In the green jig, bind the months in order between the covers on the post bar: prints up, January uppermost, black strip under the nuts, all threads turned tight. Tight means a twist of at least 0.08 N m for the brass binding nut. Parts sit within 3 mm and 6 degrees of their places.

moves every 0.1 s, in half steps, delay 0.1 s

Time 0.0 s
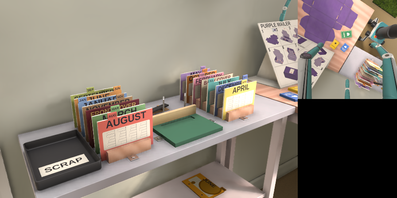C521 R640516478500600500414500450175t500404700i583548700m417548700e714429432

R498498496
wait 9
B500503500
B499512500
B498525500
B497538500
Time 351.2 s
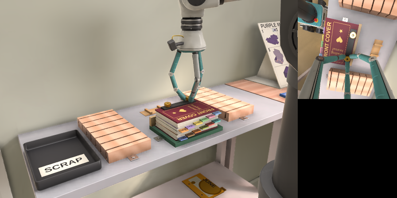C521 R530569437500600500487500599014t500487699i512507699m488507699e616482407

R501498497499640498500e497532479
R501496497499640498500
R499496498502618499500
R498498496502576499500
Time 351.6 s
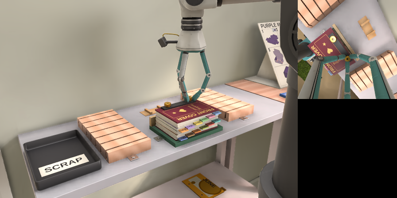C521 R530569437500600499563501578014t500487699i512507699m489507699e615487404

R498498496502536499500t500506498i492496497m508494497
Rt500499500i500499500m500499500
R499496498500478500500i501500500m499500500
R499496498500432500500t500499500i501501500m499501500
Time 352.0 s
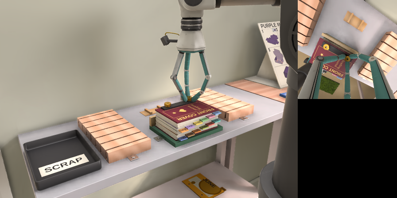C521 R530569437500600500585500552016t500486699i513507699m488507699e614490402

R501496497500392500500t500498500i501501500m499501500e508464523
R501498497500370500500t500497500i502501500m498501500
R499498498500362500500t500497500i502501500m498501500
R498498496500360500500i502501500m497502500
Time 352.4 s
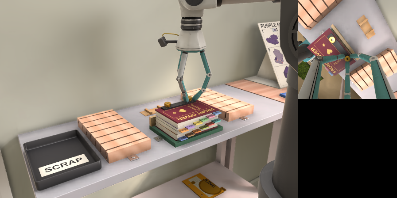C521 R530569438500600500550500587021t500483699i515508699m486508699e615486404

R499498498500360500500t500498500i502501500
R498496496500360500500e506464524
R500498496500360500500i501501500m499500500
R501498497500360500500
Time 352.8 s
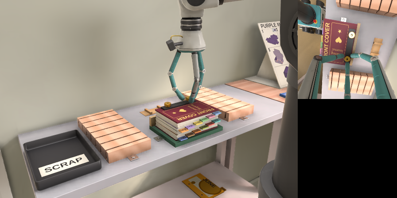C521 R530569437500600500472500596027t500480699i517509699m483510699e615481408

R501498497500360500500
R499496498500360500500
R499496498500360500500
R498498496500360500500e497468519
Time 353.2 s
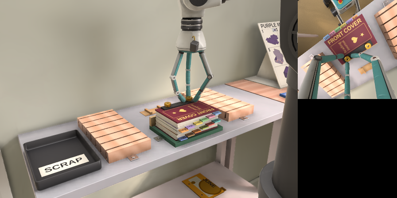C521 R530569437500600500411500546027t500480699i517510699m483510699e616476411

R499498498500360500500
R499498498500360500500
R501496497500360500500
R500496496500360500500
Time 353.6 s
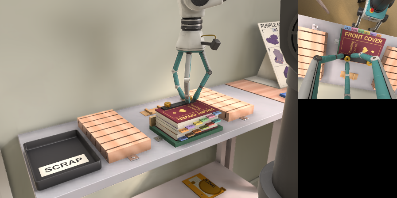C521 R530569437500600500409500458027t500480699i517510699m483510699e615470414

R498496496502360499500
R498498496502360499500
R498498496500360500500e495472513
R499498498500360500500
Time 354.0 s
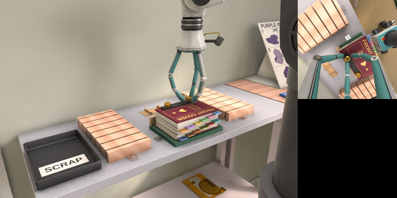C521 R530569437500600500459500409027t500480699i517510699m483510699e615467416

R501496497500360500500
R499496498500360500500
R501496497500360500500
R498498496500360500500e494474511
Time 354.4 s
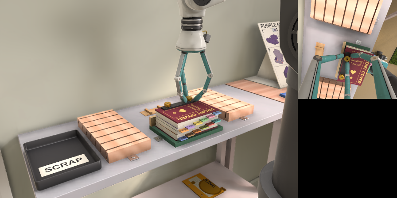C521 R530569437500600500538500407027t500480699i517510699m483510699e614463418

R499498498500384500500t500503500i496498500m504498500
R498498496500424500500
Rt500503500i496498500m504498500
Rt500503501i496498500m504498500
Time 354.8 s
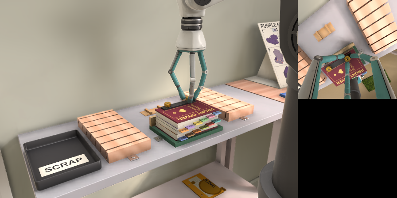C521 R530569437500600500588500452022t500482699i515508699m485508699e612460420

Rt500503501i496498500m504498500
Rt500504500i501500500m504498500
Rt500503499i496498499m504498499
Rt500507497i489494496m510494496
R501498497502508499500t500509496i485492494m513492494
